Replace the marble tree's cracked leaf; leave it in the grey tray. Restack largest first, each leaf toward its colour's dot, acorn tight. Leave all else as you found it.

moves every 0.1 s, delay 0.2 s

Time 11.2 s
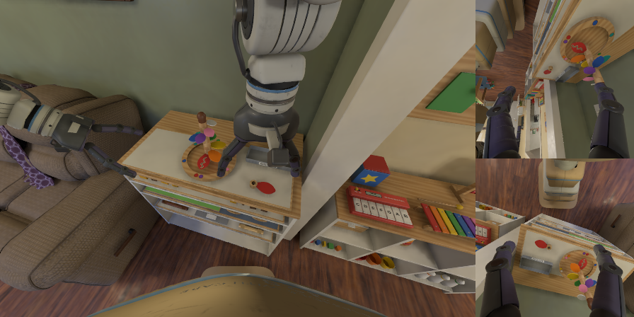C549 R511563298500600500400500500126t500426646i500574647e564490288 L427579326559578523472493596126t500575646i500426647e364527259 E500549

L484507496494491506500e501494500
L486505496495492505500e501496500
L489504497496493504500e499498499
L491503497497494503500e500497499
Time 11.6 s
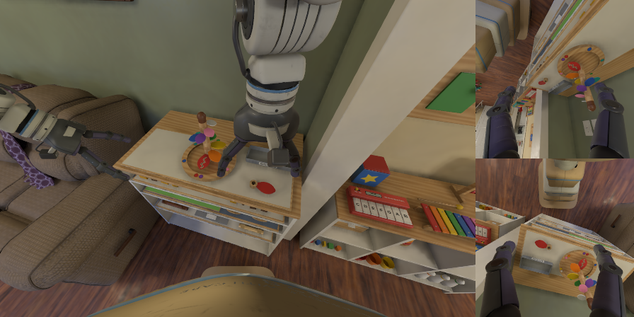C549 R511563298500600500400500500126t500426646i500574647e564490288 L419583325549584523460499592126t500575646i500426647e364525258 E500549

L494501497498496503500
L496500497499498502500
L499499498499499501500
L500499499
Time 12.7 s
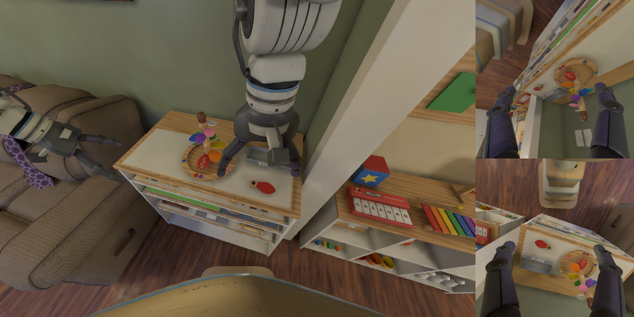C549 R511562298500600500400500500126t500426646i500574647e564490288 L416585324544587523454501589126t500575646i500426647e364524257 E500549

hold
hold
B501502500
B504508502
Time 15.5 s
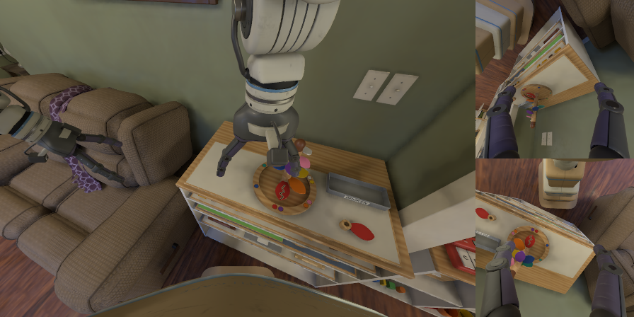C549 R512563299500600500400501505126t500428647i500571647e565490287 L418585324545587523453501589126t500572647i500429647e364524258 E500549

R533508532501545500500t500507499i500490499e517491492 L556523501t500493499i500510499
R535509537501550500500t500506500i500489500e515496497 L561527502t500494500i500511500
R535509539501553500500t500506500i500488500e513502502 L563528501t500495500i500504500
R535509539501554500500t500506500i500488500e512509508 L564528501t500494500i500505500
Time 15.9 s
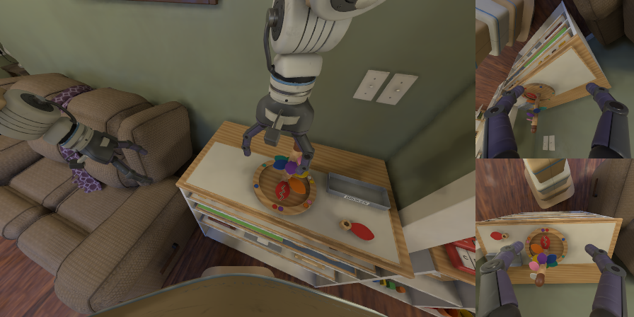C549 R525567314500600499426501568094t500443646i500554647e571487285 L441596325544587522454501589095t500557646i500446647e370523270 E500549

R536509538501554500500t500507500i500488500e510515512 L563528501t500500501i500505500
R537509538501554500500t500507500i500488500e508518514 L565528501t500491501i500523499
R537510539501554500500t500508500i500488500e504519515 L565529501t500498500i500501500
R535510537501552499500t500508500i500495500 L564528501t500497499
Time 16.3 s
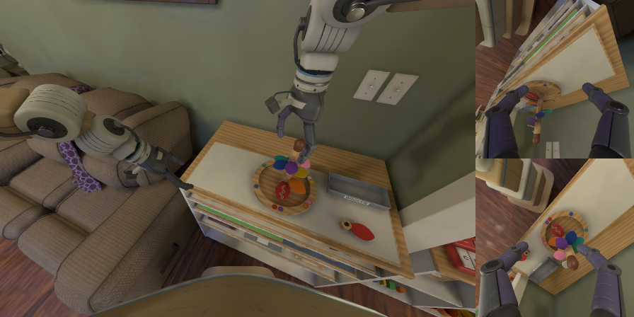C549 R538570329500600499487501599075t500450646i500541647e576492289 L464607326544587522454501589084t500554647i500453647e387526290 E500549

R532511535501548499500t500508500i500495500 L564528502
R523511525501535499500t500508500 L563527502
R512508512501519500500t500502500i500495499 L560527501
R503503502t500512498i500479495 L537516500
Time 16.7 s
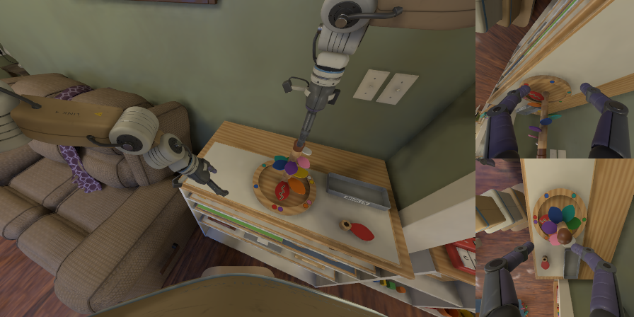C549 R550576344500600499552501585058t500460646i500534647e575501295 L491620327544587522454501589084t500551646i500450647e411535302 E500549

Rt500505500i500500501 L514504499
Rt500502500i500501501 L500498499501499499500
Rt500499501i500510502 L498499499e501499500
R499499498
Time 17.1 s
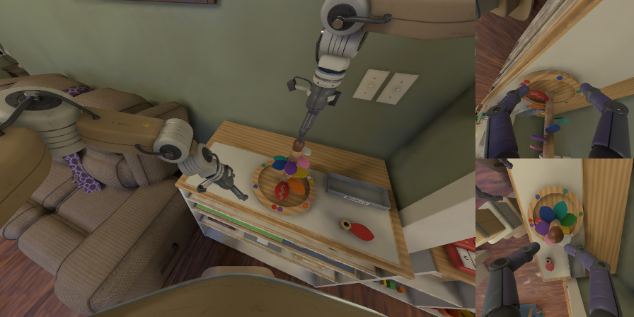C549 R551577345500600500556500583044t500467646i500528646e576503296 L501624327544587523453500588085t500551646i500450647e420539305 E500549

hold
hold
hold
L498498499
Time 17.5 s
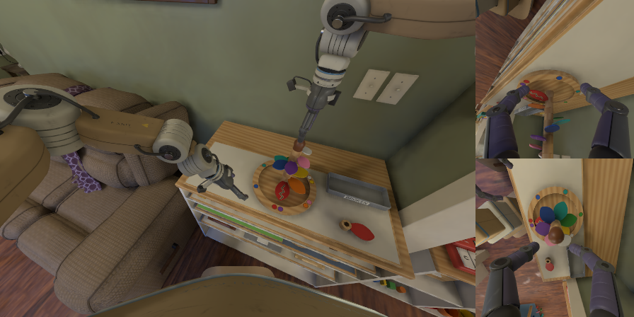C549 R551576345500600500556500583049t500466646i500532647e576502296 L501624327545586523453501588085t500551646i500450647e420539304 E500549

L497499499
hold
L499499499
hold
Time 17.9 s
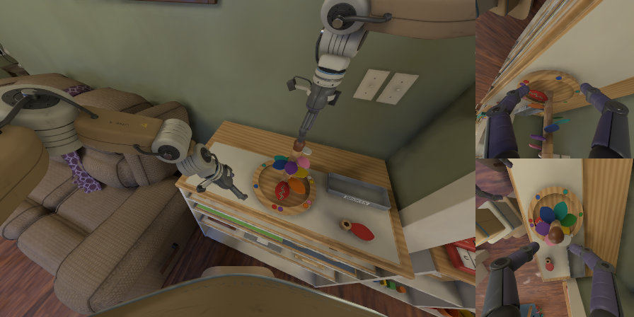C549 R551576345500600500556500583049t500467646i500532647e576502296 L500624328545586523453501588085t500551646i500450647e420539304 E500549

hold
R501501498500495500500 L509503499
R502503498500489500500 L521508499
R503504498500487500500e497499501 L536515500500500501500
R504503498500488500500 L546521501
R503501498500493500500 L545525503
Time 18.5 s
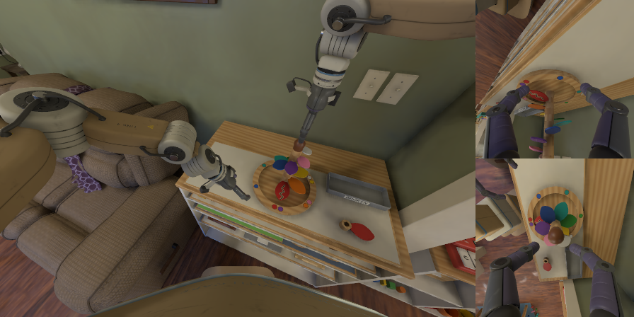C549 R552577345500600500548500588049t500467646i500532647e576502296 L506627328544587523453501588085t500551646i500450647e429542305 E500549

L537525504501500500500
L525522505
R498499498 L514518504
L506511502
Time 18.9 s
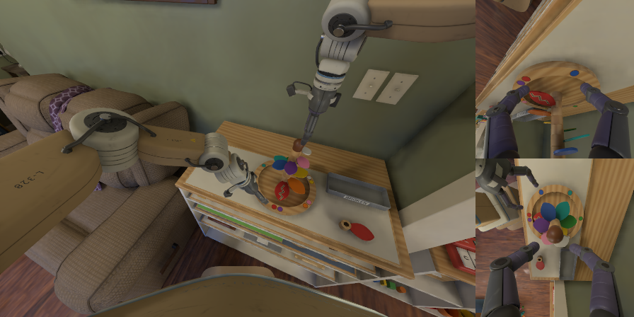C549 R552579345500600500540500592049t500467646i500532647e576502296 L523638330544587523453500589085t500551646i500450647e446551302 E500549

L502504500
hold
hold
hold
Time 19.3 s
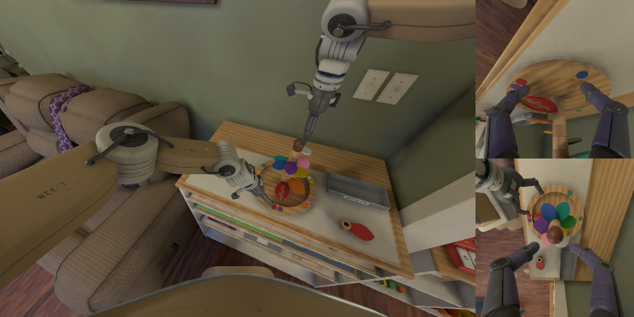C549 R552579345500600500540500592049t500467646i500532647e576502296 L526642331544587523453500588085t500551646i500450647e449554301 E500549

hold
hold
R498498496
hold
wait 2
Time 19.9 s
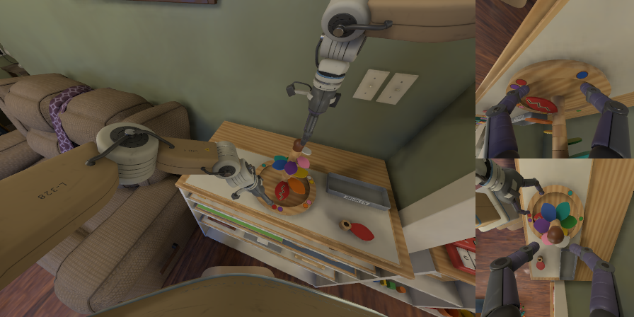C549 R552578345500600500540500592049t500467646i500532647e576502296 L526642331544587523453500588085t500551646i500450647e449554301 E500549

R498503499 L497499500
R497510500 L496501501
R497517500 L497504501
R498521499t500506500i500494500 L498507500
R499517498t500512500i500488500 L499506498
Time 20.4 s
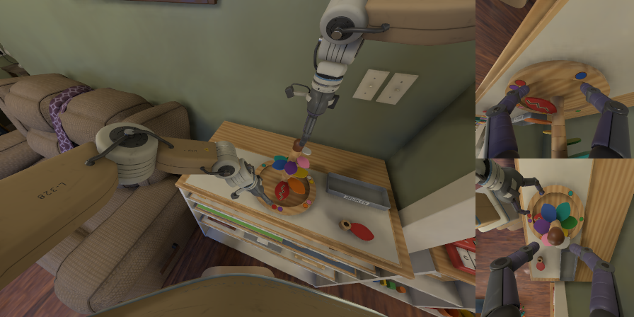C549 R552581345500600499540501592049t500467646i500532647e576504297 L526643332544587523453500588085t500551646i500450647e449555301 E500549

R500509498t500509500i500492500 L499504498
R499502498t500508498i500488497
Rt500516494i500474490
Rt500526488i500461480
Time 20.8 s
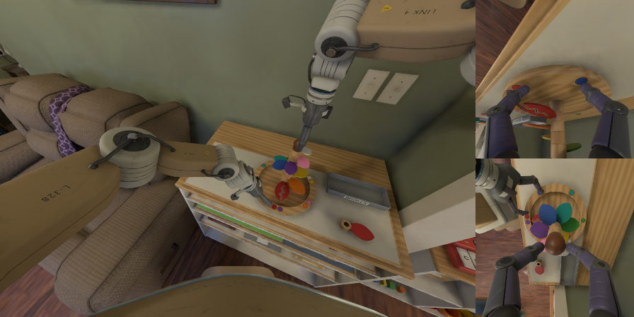C549 R552588345500600499540500592033t500476646i500525647e578507298 L526645332544587523453500588085t500551646i500450646e449556300 E500549

Rt500527487i500459478
R498498498500499500500t500528487i500459478
R498498498500497500500
R498498498500494500500
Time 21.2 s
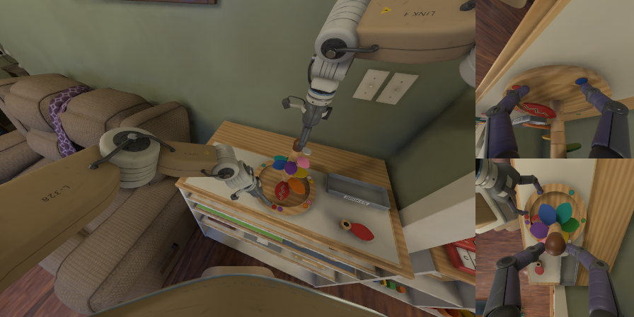C549 R551588345500600499539500592028t500478645i500523646e578507298 L525645332544587523453500588085t500551646i500450646e449556300 E500549

R498498498500491500500
R498498498500489500500
R498498498500485500500
R498498498500481500500
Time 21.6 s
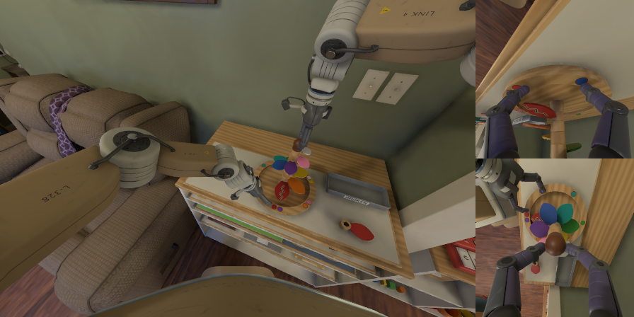C549 R551588345500600500529500596028t500478645i500523646e577507298 L525645332544587523453500588085t500551646i500450646e449556300 E500549

R498498498500473500500
R498498497500464500500e494493497
R498498497500455500500
R499498497500446500500
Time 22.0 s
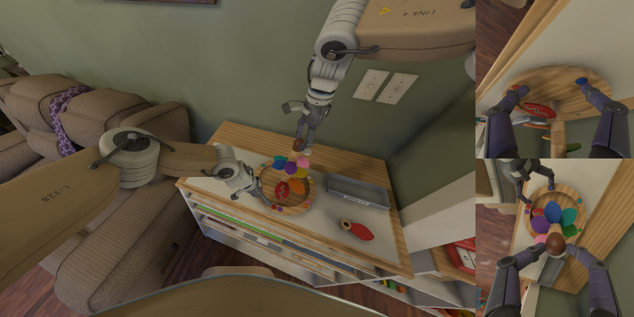C549 R551588345500600500482500598028t500478645i500523646e577505297 L525645332544587523453500588085t500551646i500449646e449556300 E500549

R499498497500442500500e496500501
R499498497500441500500e497504503 Lt500501500
R499498497499442500500
R499498496500443499500e496502502
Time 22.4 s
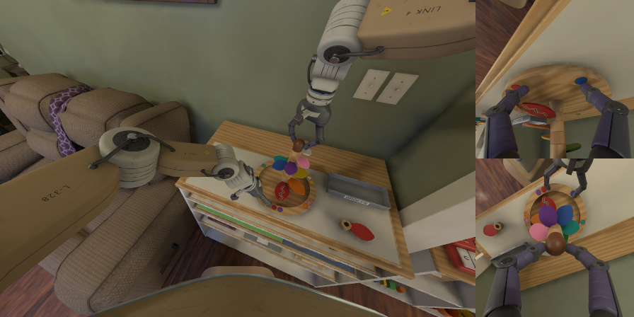C549 R551588346500600500421500561028t500478645i500523646e577503296 L526645332544587523453500588086t500551646i500449646e449556300 E500549

R499498496500442499500e498504502
R500498497500442500500e497503503 Li500502501
R500498497500442500500e497502502
R501498497500441499500e497502502
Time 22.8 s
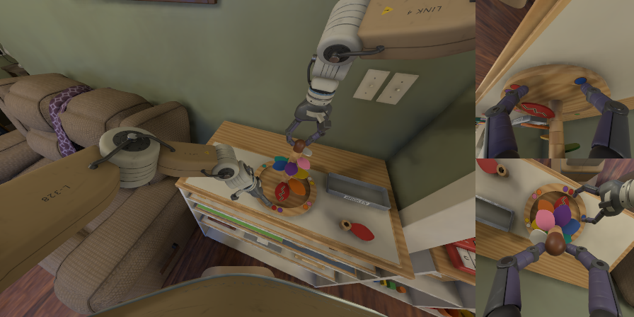C549 R551588345500600500402500482028t500478645i500523646e577503296 L526645332544587523453500588087t500551646i500448646e449556300 E500549

R501498497500441499500
R501498497500442499500e496501501 Lt500497500i500505500
R502498498500442499500e498504502 Lt500491500i500513500
R502498498500442500500 Lt500486500i500520499
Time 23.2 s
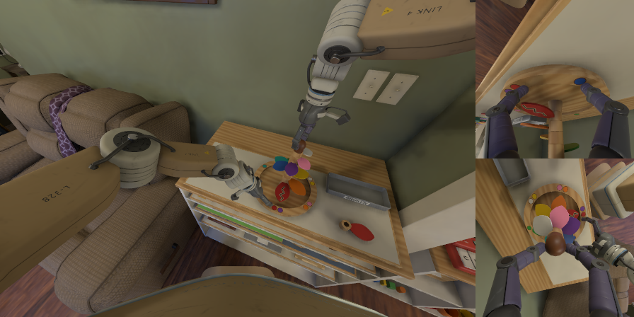C549 R551588345500600500450500414028t500478645i500523646e577503296 L526645332544587523453501588086t500551646i500448647e449556300 E500549

R502498498500442500500e497502501 Li500518499
R502498499500440499500e498504501 Lt500497500i500508500
R503498500501440500500 Lt500503500i500497500
R503498500501441500500e498501501 Lt500505500i500492501
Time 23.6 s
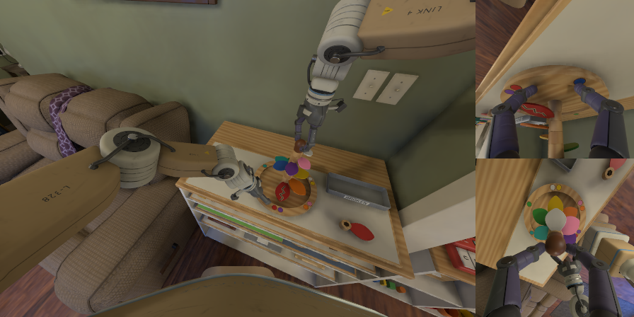C549 R551587345500600500532500405028t500478645i500523646e577503297 L526645332544587523453500588058t500540646i500465646e449556300 E500549

R502498500500442500500e497504502 Lt500506500i500490501
R501498500500441500500e496503502 Lt500505500i500490501
R500498500501441500500e497501501 Lt500506500i500485500
R500498500501441500500e497501501 Lt500505500i500485500
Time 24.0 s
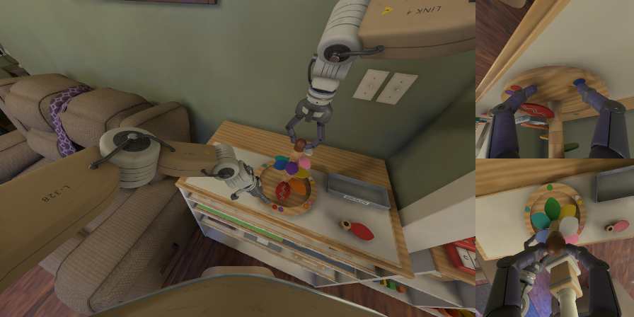C549 R551587345499600499592500461028t500478645i500523646e577503297 L526645332544587523453500588069t500546646i500460647e449556301 E500549

R499498501501442500500e496502502 Li500485500
R498498501501444500500t500521492i500467485 Li500489499
R498498500500456500500t500507498i500488497
R497498499500471500500t500499500i500501500
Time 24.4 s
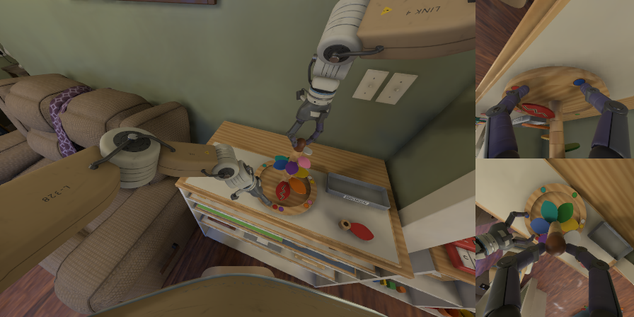C549 R552587345500600500591500542028t500478645i500523646e576503296 L525645332544587523453500588088t500551646i500447647e449556301 E500549

R497498499500494500500t500497500i500503500 Li500498500
R498498499501514500500t500496500i500503500 Li500503501
R498499498501535500500 Li500505501
R499499497500549500500 Li500506501
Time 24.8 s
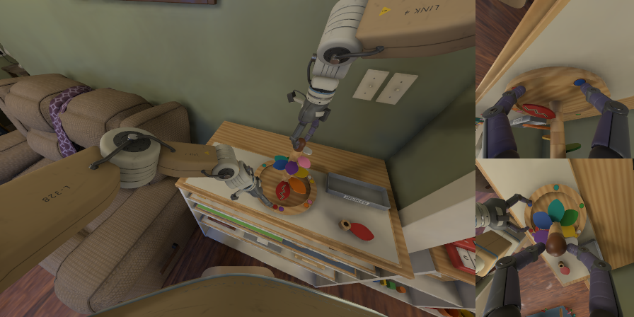C549 R551587345500600500587500549037t500475645i500528646e576502296 L526646332544587523453500588091t500551646i500443646e449556300 E500549

R500499498500555500500 Li500507501
R500498499500557500500 Li500507501
R500499498500559500500t500499500e499508504 Lt500499500i500507501
R499499498500557500500t500498500e498503501 Li500507500
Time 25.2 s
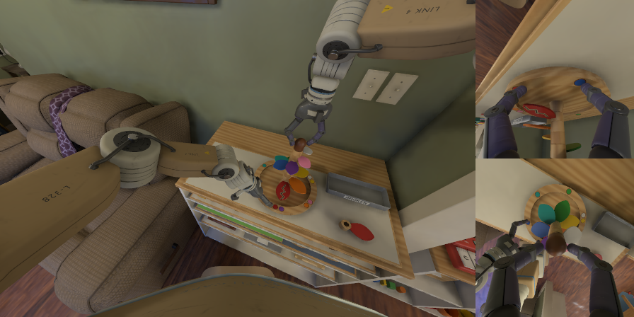C549 R551587345500600500598500480038t500474645i500528646e578506298 L526645332544587523453500588089t500552646i500446647e449556300 E500549

R498499498500557500500t500498501e497500500 Li500507500
R499499498500558500500t500498501i500501500e496500501 Li500507500
R499499498500559499500
R499499498500557499500e497503501 Lt500499500
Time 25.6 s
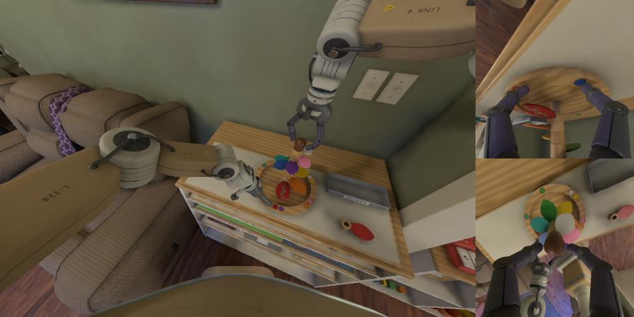C549 R551587345499600500550500413040t500471646i500528646e578506298 L526645332544587523453500588084t500551646i500450646e449556300 E500549

R499499498500558500500e497499500
R499498498500557500500e497499500
R499498498500558500500 Li500503501
R499499498500559500500e497503501
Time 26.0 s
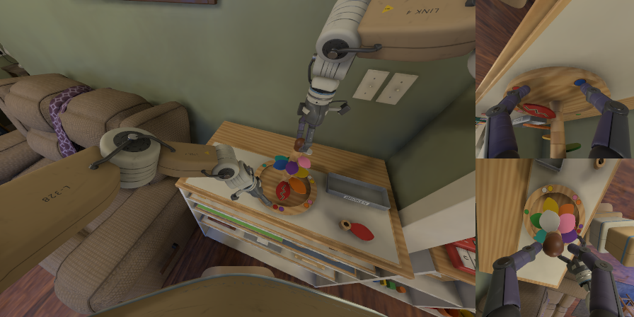C549 R551587345500600500459500409042t500471646i500529646e578506298 L526646332544587523453500588083t500551646i500451646e449557300 E500549

R499499498500559500500e496500500 Li500502501
R499498498500558499500e495499499 Lt500501500
R499498498500558500500 Li500501500
R499499498500558500500e497503502
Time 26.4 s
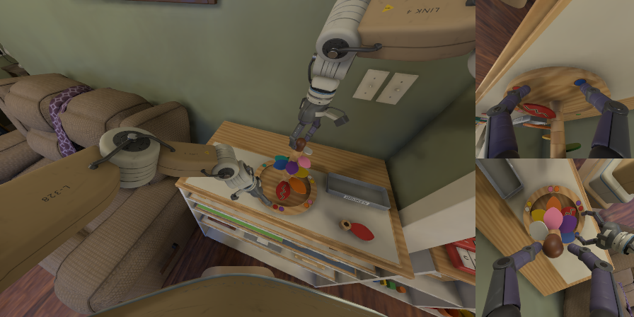C549 R551587345500600500408500461042t500471646i500529646e577506298 L526645332544587523453500588083t500551646i500451647e449556300 E500549

R500500498500557500500e496500501
R500499498500559499500e495500500 Li500501500
R499498498500557500500e497502501
R499498498501558500500e497502501
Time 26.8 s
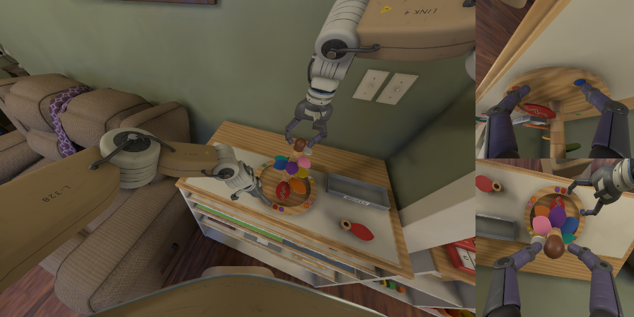C549 R551587345501600500410501543042t500471646i500529646e577506298 L526646332544587523453500588084t500551646i500451646e449556300 E500549

R499499498500558500500e497502501 Li500500501
R499499498500558500500e497504502
R499499498500559500500e498503502
R499499498500556500500t500505500i500495500
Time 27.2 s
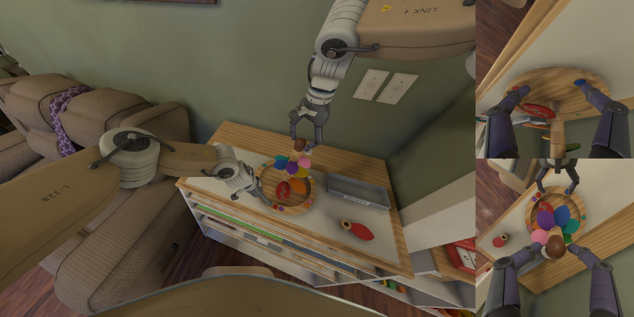C549 R551587345500600500473501596042t500471646i500529646e577506298 L526645332544587523453500588084t500551646i500450647e449556300 E500549

R500498498501543500500 Li500499500
R500499498501528500500t500505500
R499499497500514500500i500499500
Rt500507498i500489497
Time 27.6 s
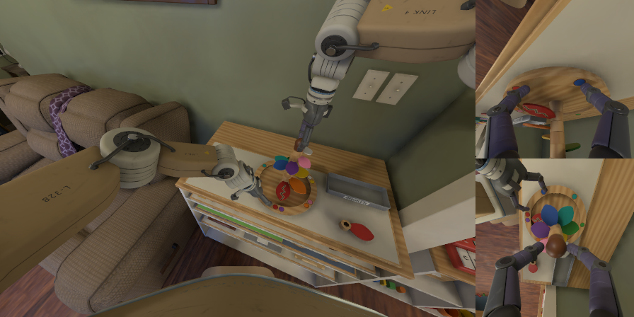C549 R551587345500600500536500593035t500476646i500527647e578508299 L526646332544587523453501588085t500551646i500450647e449556300 E500549

R499499498t500517493i500473490 Li500499500
R499499498500500500500t500526488i500459480
Rt500526487i500458478
R499498497500499500500t500526488i500459480 L499500498501500500500
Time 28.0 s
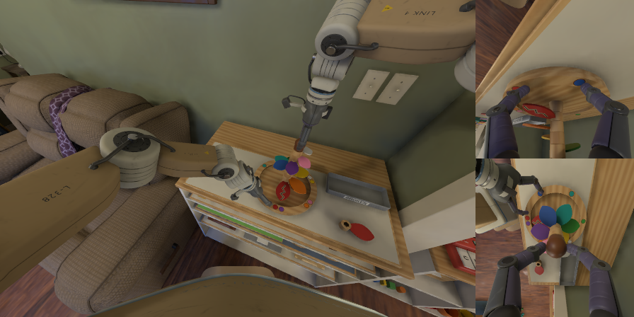C549 R551588345500600500540500592029t500479645i500525646e578509299 L526646332544587523453500588085t500551646i500450647e449556300 E500549

R499498497500491500500t500523490i500463483
R499498498500480500500t500521491i500465484
R499498498500464500500t500520492i500466486
R499498498500450500500i500468486e492491496 Li500498500
R499498498500444500500t500519492i500469487
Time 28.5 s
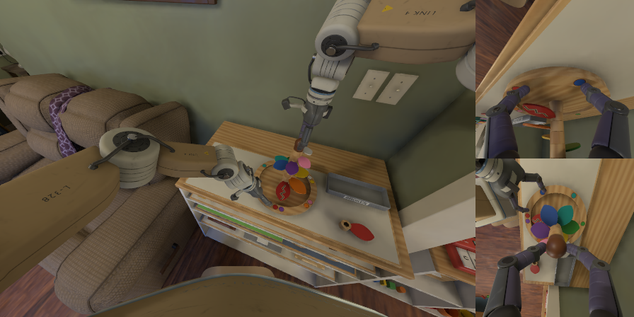C549 R551588345500600500520500598029t500479645i500525646e578508298 L526646332544587523453500588085t500551646i500450647e449557300 E500549

R498498498500443500500t500519493
R498498498500443500500i500470488
R498498498500442500500t500518493e496499500
R498498498500441500500 Li500497500
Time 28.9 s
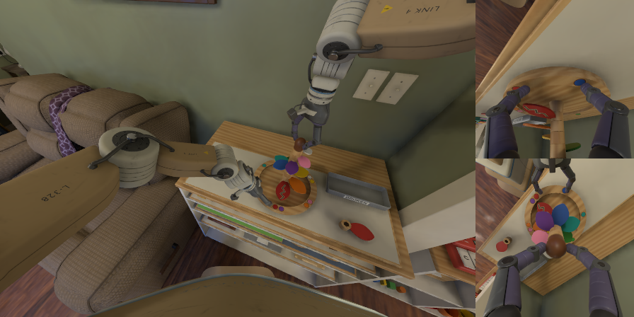C549 R552587345500600500435500576029t500479645i500525646e576503296 L525645332544587523453500588085t500551646i500450646e448556300 E500549

R498498498500441500500i500471489e498503502
R498498497500442500500e498504502
R498498497500442500500e498504502
R498498497500442500500 Lt500499500
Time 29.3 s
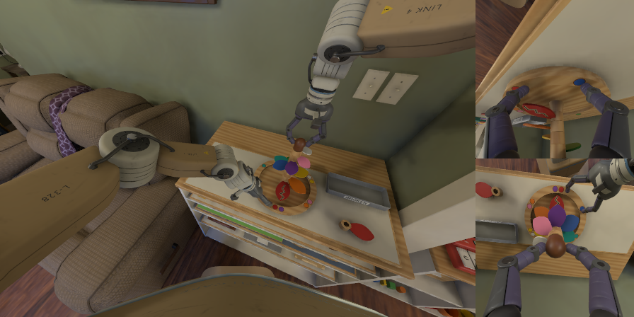C549 R552587345500600500401500511029t500478645i500524646e576503296 L525646332544587523453500588086t500551646i500449646e448556300 E500549

R498498497500443500500e497502502 Li500499501
R498498497500442500500
R498498498500441500500e497503502 Li500500501
R498498497500442500500e497505503
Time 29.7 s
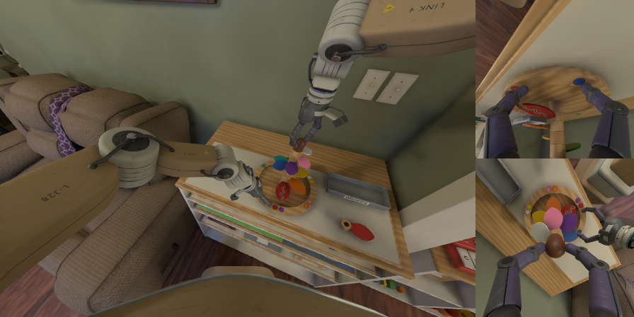C549 R551587345500600500426500433029t500478646i500524646e577502296 L525645332544587523453500588087t500551646i500448646e448556300 E500549

R499498497500442500500 Li500501500
R499498497500443500500e497502502 Li500502500
R499498497500442500500e497505504 Lt500501500
R499498498500443500500
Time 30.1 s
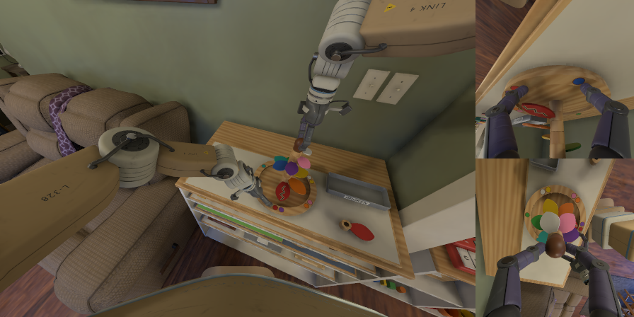C549 R551587345500600500503500400029t500478646i500524646e577502296 L525645331544587523453500588087t500551646i500447647e448556300 E500549

R500498498500443500500e496502502 Li500503500
R500498498500443500500e497505503 Li500503501
R500498498500443500500
R500498498500441499500e495501501 Li500504501
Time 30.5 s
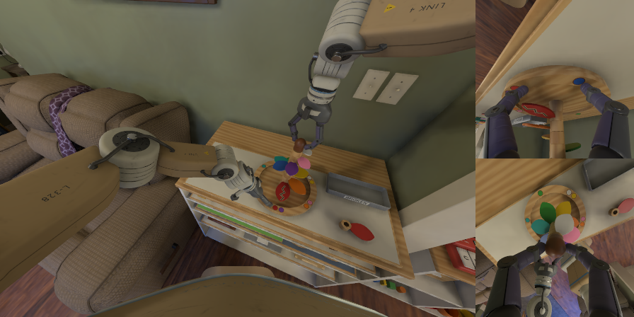C549 R551587345499600500576500435029t500478646i500524646e577503296 L526646332544587523453500588087t500551646i500448646e449557300 E500549

R500498498500442499500e496503502
R500498498500443500500e497503502
R501498498500445500500t500514495i500479492
R501498498500456500500t500505499i500493498 Li500505500
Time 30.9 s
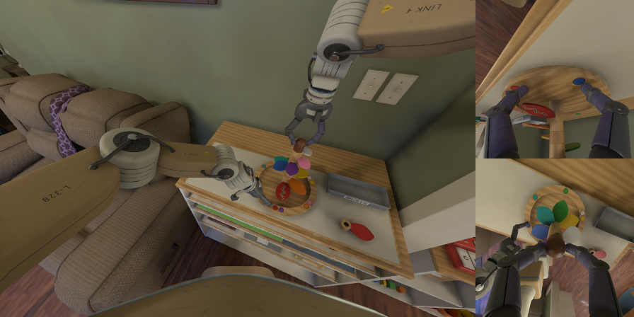C549 R551587345500600500599500514029t500478646i500524646e576503296 L526646332545587523453501588087t500551646i500448647e449557300 E500549

R500498498500474500500t500499500i500501500 Lt500499500
R500499499500495500500t500497500i500503500
R500499499500514500500t500496500i500505500
R500499498500535500500
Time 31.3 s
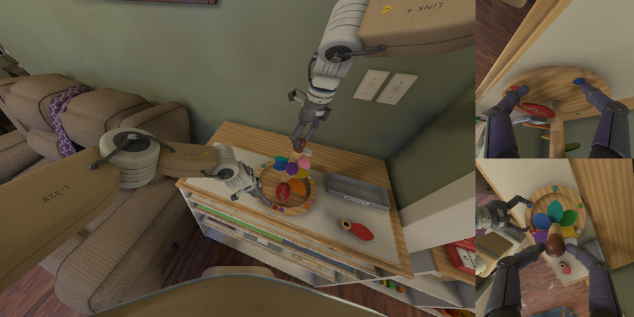C549 R551587345500600499578500563033t500476646i500525647e576501295 L526646332545587523453500588086t500551646i500449647e449557300 E500549

R500499498501550500500i500502500
R499499498500557500500t500498500
R499499498500557500500
R499499498500557499500e498508504
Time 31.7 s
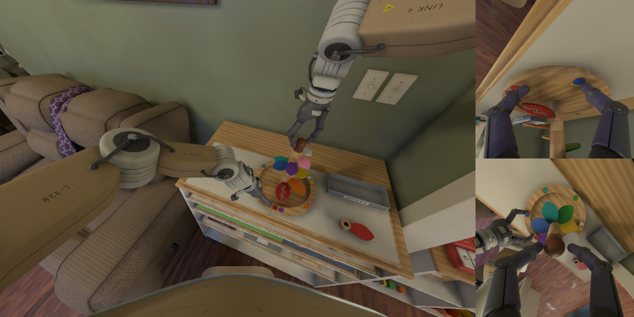C549 R551587345499600500599501511040t500473646i500529647e578504297 L526646332544587523453500588085t500551646i500450646e449557300 E500549

R499498499500559499500t500499500e496503501
R499498498500558500500e496500500
R499499498500558500500e497501500
R499499498500558500500
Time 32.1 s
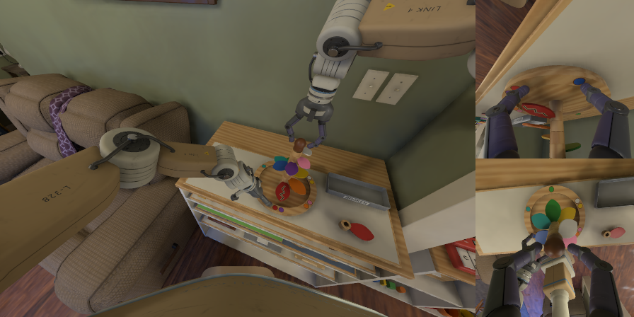C549 R551587346500600500574500433042t500471646i500529647e578505297 L526645332544587523453500588085t500551646i500450646e449557300 E500549

R499499498500558500500e497502502
R499499498500557500500e496499500
R499498498500557500500e495499500
R499499498500557500500
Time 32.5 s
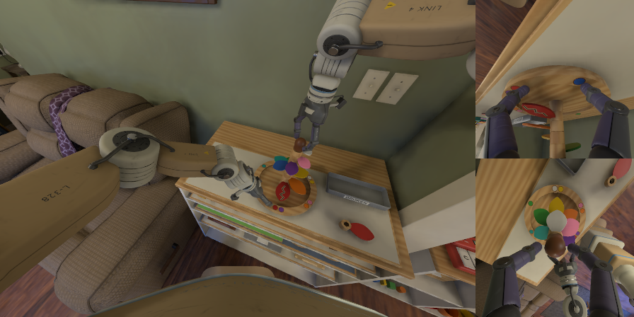C549 R551587345500600500499500400042t500471646i500529647e578505297 L526646332544587523453500588084t500551646i500450646e449557300 E500549

R499499498500558500500e496502502 Li500503501
R499499498500559500500e495499501
R499498498500557499500e495500500
R499498498500558500500e496503502
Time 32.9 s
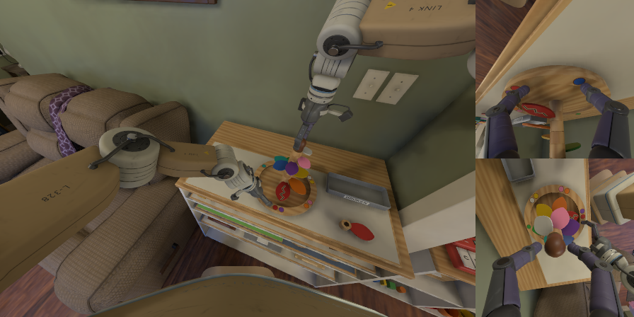C549 R551587345500600500425500434042t500471646i500529647e578505297 L526645332544587523453500588084t500551646i500450647e449556300 E500549

R499499498500557500500e497504502
R500499498500558500500e496501501
R499499498500558500500e496500500
R499499498500557500500 Li500502500
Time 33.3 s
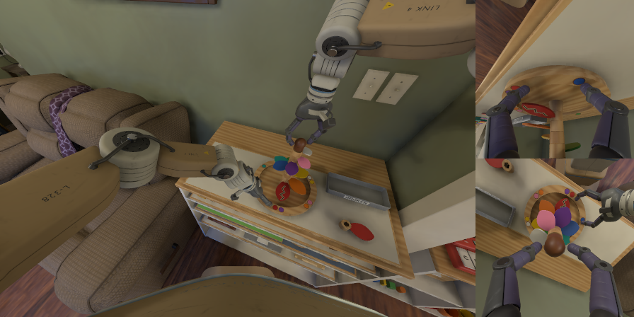C549 R551587345501600500401500513042t500471646i500529647e577505298 L526645332545587523453501588084t500551646i500450647e449557300 E500549

R500499498500557500500e497503502
R500499498500559500500e497500500
R499498498501558500500e497500501
R499499498501559500500e498503502
